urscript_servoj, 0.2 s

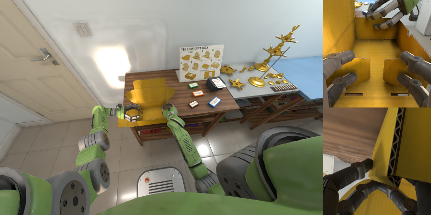R joints -16 -29 35 98 -1 -57 -70, 557 -117 854, 84 2 -54, -16 96 -21, 10, tips 18 -11 146, 18 15 144, -18 5 147, -18 -6 148. L joints 17 22 28 22 118 -130 24, 547 101 839, -3 -97 -23, -100 3 0, 63, tips 19 40 146, 18 -40 146, -18 -38 146, -18 39 146. Torso joints 676. Base. Head -8 55. Camera 104 -9 1512, 57 -8 -82, -14 -99 0
servoj([-0.2803, -0.5109, 0.6120, 1.7171, -0.0227, -1.0024, -1.2211]) # right
rq_move(235) # right
set_thumb([0.018, -0.011, 0.146]) # right
set_index([0.018, 0.015, 0.144]) # right
set_middle([-0.018, 0.005, 0.147]) # right
set_ring([-0.018, -0.006, 0.148]) # right
servoj([0.3018, 0.3878, 0.4882, 0.3795, 2.0581, -2.2629, 0.4244]) # left
rq_move(127) # left
set_thumb([0.019, 0.040, 0.146]) # left
set_index([0.018, -0.040, 0.146]) # left
set_middle([-0.018, -0.038, 0.146]) # left
set_ring([-0.018, 0.039, 0.146]) # left
set_torso([0.676])
set_base([0.000, 0.000, 0.0000])
set_head([-0.1408, 0.9588])

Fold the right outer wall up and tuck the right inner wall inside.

servoj([-0.2791, -0.5075, 0.6049, 1.7086, -0.0261, -0.9905, -1.2231]) # right
rq_move(255) # right
set_thumb([0.018, -0.005, 0.144]) # right
set_index([0.018, 0.007, 0.141]) # right
set_middle([-0.018, -0.011, 0.140]) # right
set_ring([-0.018, 0.010, 0.140]) # right
servoj([0.3007, 0.3900, 0.4835, 0.3799, 2.0522, -2.2565, 0.4208]) # left
set_thumb([0.018, 0.039, 0.147]) # left
set_index([0.018, -0.039, 0.147]) # left
set_middle([-0.018, -0.039, 0.147]) # left
set_ring([-0.018, 0.040, 0.146]) # left
set_base([0.000, 0.000, -0.0001])
